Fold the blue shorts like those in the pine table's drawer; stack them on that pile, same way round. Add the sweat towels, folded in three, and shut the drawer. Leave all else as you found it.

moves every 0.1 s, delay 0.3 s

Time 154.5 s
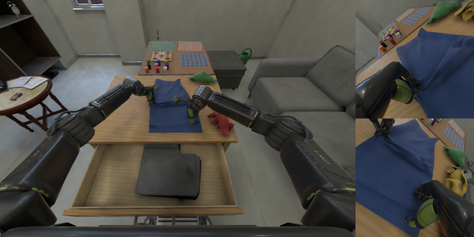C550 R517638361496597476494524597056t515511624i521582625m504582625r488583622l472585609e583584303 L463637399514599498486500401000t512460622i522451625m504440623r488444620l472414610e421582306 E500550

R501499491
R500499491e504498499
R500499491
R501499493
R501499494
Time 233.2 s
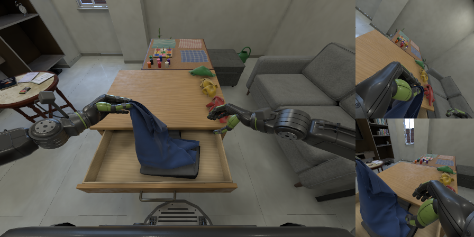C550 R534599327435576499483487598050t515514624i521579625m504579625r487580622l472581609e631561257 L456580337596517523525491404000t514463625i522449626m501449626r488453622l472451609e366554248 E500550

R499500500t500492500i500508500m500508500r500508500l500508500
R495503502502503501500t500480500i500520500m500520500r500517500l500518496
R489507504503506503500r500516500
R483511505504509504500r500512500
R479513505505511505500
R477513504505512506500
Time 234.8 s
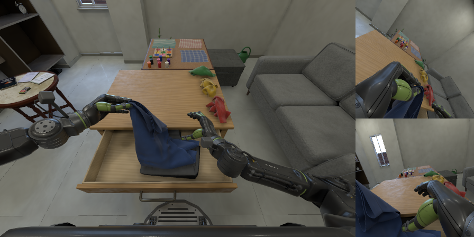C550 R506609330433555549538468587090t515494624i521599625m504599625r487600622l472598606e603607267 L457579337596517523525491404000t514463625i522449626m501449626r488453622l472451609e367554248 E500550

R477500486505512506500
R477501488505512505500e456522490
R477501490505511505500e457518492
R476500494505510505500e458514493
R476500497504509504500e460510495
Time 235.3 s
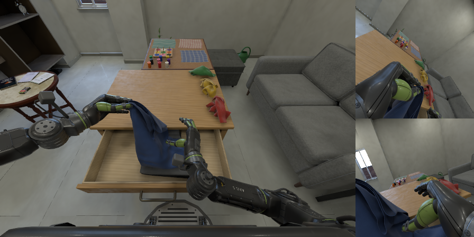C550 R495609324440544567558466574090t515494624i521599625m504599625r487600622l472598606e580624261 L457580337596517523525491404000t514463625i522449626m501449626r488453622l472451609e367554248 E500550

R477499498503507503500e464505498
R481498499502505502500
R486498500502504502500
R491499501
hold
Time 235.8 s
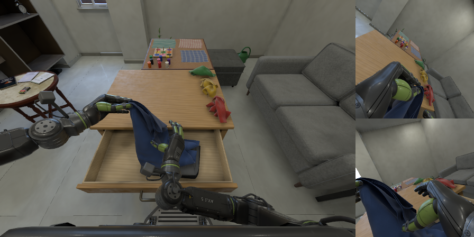C550 R482609323449535579571465561090t515494624i521599625m504599625r487600622l472598606e560628258 L457580337596517523525491404000t514463625i522449626m501449626r488453622l472451609e367554248 E500550

R500499500500500500500
hold
hold
R499501502
R497501505
R495501508
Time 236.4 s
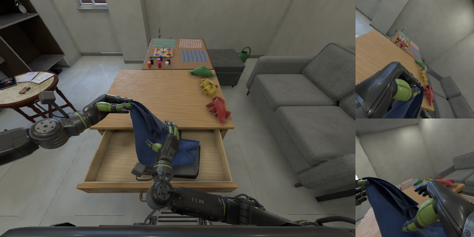C550 R480609323450534580572465560090t515494624i521599625m504599625r487600622l472598606e556628258 L457580337596517523525491404000t514463625i522449626m501449626r488453622l472451609e367554248 E500550

R495502510
R496502511500501501500
R497502511
R499503512
R501504513
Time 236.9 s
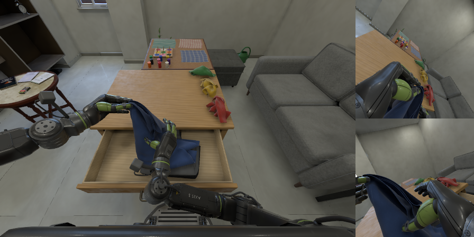C550 R477610328451534580573465559090t515494624i521599625m504599625r487600622l472598606e553628260 L457580337596517523525491404000t514463625i522449626m501449626r488453622l472451609e367554248 E500550

R502504514e502497510
R502503513
R503502510
R504501508
R506499506
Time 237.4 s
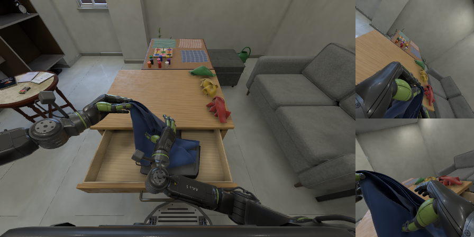C550 R477612335451534580573466559090t515494624i521599625m504599625r487600622l472598606e553626264 L457580337596517523525491404000t514463625i522449626m501449626r488453622l472451609e367554248 E500550

R508496504
R510494503
R512492502
R513491501
R513492501
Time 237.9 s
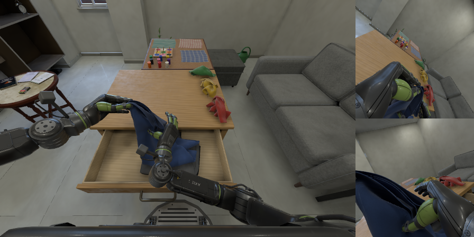C550 R481611338451534580573466559090t515494624i521599625m504599625r487600622l472598606e556626265 L457579337596517523525491404000t514463625i522449626m501449626r488453622l472451609e367554248 E500550

R510493501
R507494500
hold
R502498499500500500500
R501499499
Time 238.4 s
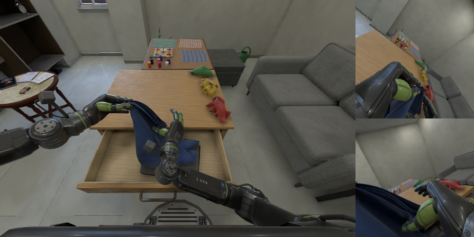C550 R485608339451534580573466559090t515494624i521599625m504599625r487600622l472598606e560626265 L457579337596517523525491404000t514463625i522449626m501449626r488453622l472451609e367554248 E500550

hold
hold
hold
hold
hold
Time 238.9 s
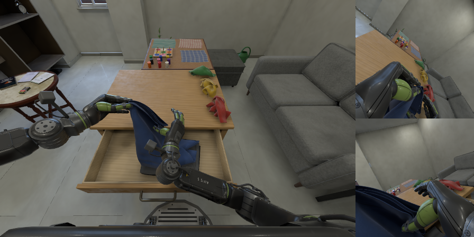C550 R486608339451534580573466559090t515494624i521599625m504599625r487600622l472598606e560626265 L457580337596517523525491404000t514463625i522449626m501449626r488453622l472451609e367554248 E500550

hold
hold
hold
hold
hold
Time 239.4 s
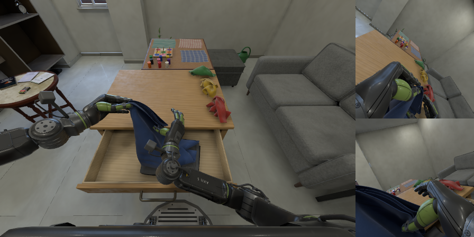C550 R486608339451534580573466559090t515494624i521599625m504599625r487600622l472598606e560626265 L457580337596517523525491404000t514463625i522449626m501449626r488453622l472451609e367554248 E500550

hold
hold
hold
hold
hold
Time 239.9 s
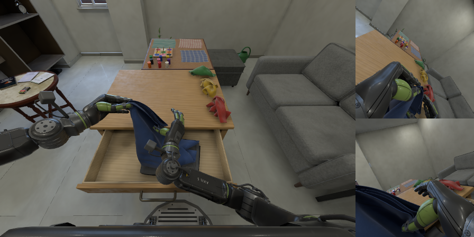C550 R486608339451534580573466559090t515494624i521599625m504599625r487600622l472598606e560626265 L457580337596517523525491404000t514463625i522449626m501449626r488453622l472451609e367554248 E500550

hold
Rt500506500i500494500m500495500r500496500l500495502
R500498500
Rt500505500i500494500m500495500r500496500l500495502
R500498501t500505500i500494500m500495500r500496500l500494501
R500498500t500505500i500494500m500495500r500496500
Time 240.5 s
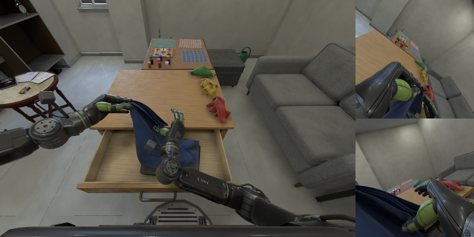C550 R485608339451534580573466559083t515498624i521595625m504596625r487598622l473594607e560626265 L457580337596517523525491404000t514463625i522449626m501449626r488453622l472451609e367554248 E500550

R500498500t500505500i500494500m500495500r500496500l499498500
R500498500t500505500i500494500m500495500r500496500l499502499
R500498500t500505500i500494500m500495500r500496500l499503498
R500498500t500505500i500494500m500495500r500496500l499503498
R500498500t500505500i500495500m500495500r500496500l499507498
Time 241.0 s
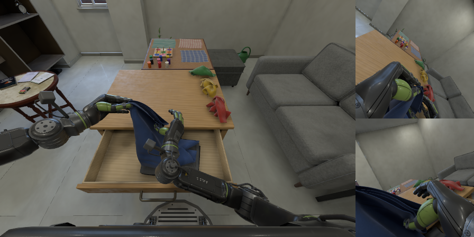C550 R485607339451534580573466559067t515505624i521586625m504589625r487592622l473583611e559626266 L457580337596517523525491404000t514463625i522449626m501449626r488453622l472451609e367554248 E500550

R500498500t500505500i500495500m500495500r500496500l499508498
R500498500t500504500i500495500m500495500r500496500
R500498500t500504500i500495500m500495500r500495500
Rt500504500i500495500m500495500r500495500
Rt500504500i500496500m500495500r500495500
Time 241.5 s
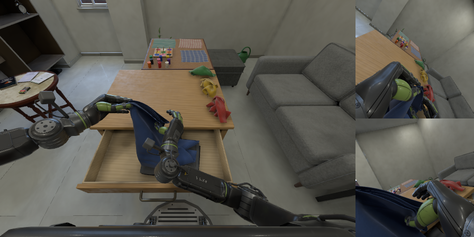C550 R484607340451534580573466559052t515513624i521577625m504581625r487585622l473588610e559626266 L457580337596517523525491404000t514463625i522449626m501449626r488453622l472451609e367554248 E500550

Rt500504500i500496500m500495500r500495500
Rt500504500i500496500m500495500r500495500
Rt500504500i500496500m500495500r500494500
Rt500504500i500496500m500495500r500494500
Rt500504500i500496500m500495500r500494500
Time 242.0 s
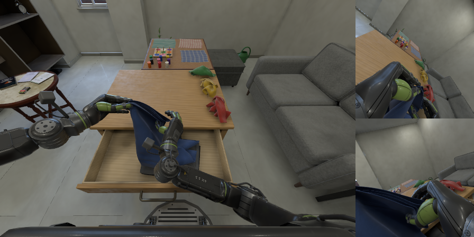C550 R484607340451534580573466559038t515518624i521570625m504573625r487577622l472590609e558626266 L457580337596517523525491404000t514463625i522449626m501449626r488453622l472451609e367554248 E500550

Rt500504500i501496500m500495500r500494500
Rt500504500i501496500m500495500r500494500
Rt500504500i500496500m500495500r500494500
Rt499504500i500496500m500495500r500494500
Rt499505500i500495500m500495500r500494500
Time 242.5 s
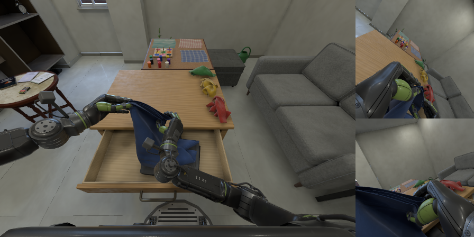C550 R484607340451534580573466559025t515524625i521564625m504565625r487568622l472590609e558626266 L457580337596517523525491404000t514463625i522449626m501449626r488453622l472451609e367554248 E500550

Rt500505500i500495500m500495500r500494500
Rt500505500i500495500m500495500r500494499
Rt500505500i500495500m500495500r500494499
Rt500505500i500495500m500495500r500494500
Rt500505500i500494500m500495500
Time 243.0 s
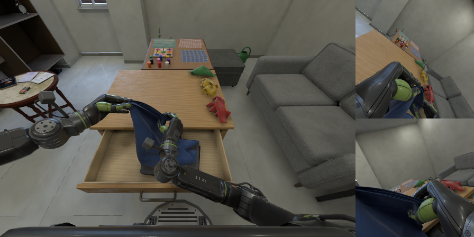C550 R484607340451534580573466559012t515530625i521557625m504557625r488559622l472590609e558626266 L457580337596517523525491404000t514463625i522449626m501449626r488453622l472451609e367554248 E500550

Rt500506500i500494499m500494500r500495500
Rt500508499i500494498m500494499r500494500
Rt501512497i499494498m500496498
Rt502527490i498486494m501492496l500499500
Rt504539482i497479491m501489494
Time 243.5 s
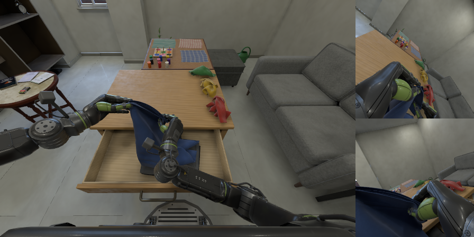C550 R484606340451534580573466559004t515532626i522551626m504551627r488550622l472590609e558626266 L457580337596517523525491404000t514463625i522449626m501449626r488453622l472451609e367554248 E500550

Rt505541479i497477489m501488493l500498501
Rl500497501
Rt505542479i497478489
Rl501500500
R501499500500499500500t505541479l501501500
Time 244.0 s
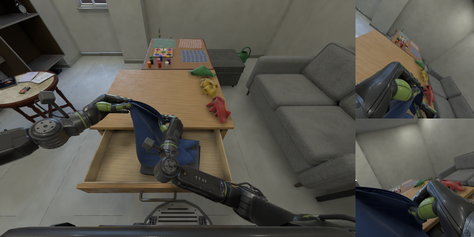C550 R484606340451534580573466559000t515534626i521550625m502549626r488547622l472589609e558626266 L457580337596517523525491404000t514463625i522449626m501449626r488453622l472451609e367554248 E500550

R503495501498497498500e506497506 L501496501500501501500
R506491501497495497500e510495509 L501494502500502502500
R508486502496493495500m503489494l500501500 L500493504501503503500
R509483502494491493500 L500493505501504503500
R509481503494490492500 L500491505501505503500
